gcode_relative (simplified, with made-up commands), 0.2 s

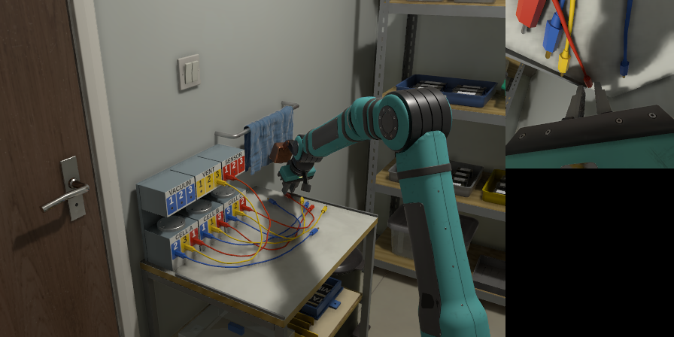R 896 -266 33, 54 -10 -84, 19 98 0, 18. Base. Camera -283 763 769, 74 -55 -39, -61 -79 -2

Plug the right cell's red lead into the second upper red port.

G91 G1 X2.7 Y0.4 Z-0.6
